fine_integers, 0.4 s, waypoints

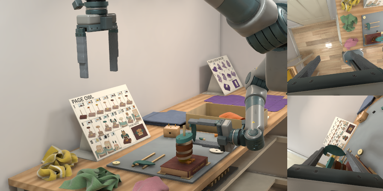R 507 -151 145, 100 3 -1, 0 -33 -94, 94. L 518 429 484, 0 0 -100, 0 -100 0, 128. Base. Camera -331 1461 680, 55 -81 -20, -83 -55 -3
50733,-15080,14455,-14763,10071,-14217,9353,51818,42930,48354,31403,0,-11,12800,0,0,0

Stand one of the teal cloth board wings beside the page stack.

50569,-13748,14455,-14708,10011,-14334,8366,51877,42985,48318,31408,-3,-4,12800,-5,5,1
